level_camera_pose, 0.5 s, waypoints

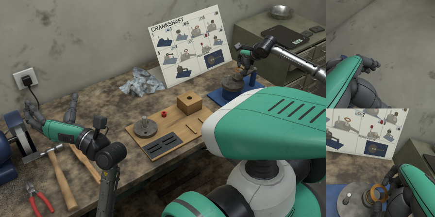R 310 800 1145, -18 98 2, -7 -3 100, 21, tips 16 21 107, 17 71 108, 7 44 67, -10 41 60, -21 38 55. L -306 515 625, -36 -17 92, 92 11 38, 96, tips 15 12 123, 21 -106 124, 4 -106 125, -13 -107 122, -28 -104 102. Base. Camera 938, -2 66 75, 100 3 0
R578700536482598502493497600021t500500500i500500500m500500500r500500500l500500500 L424629406464483592592511538096t500500500i500500500m500500500r500500500l500500500 B500500500

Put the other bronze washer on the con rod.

R577702537482598502494497600018t500502499i500497499l500501500
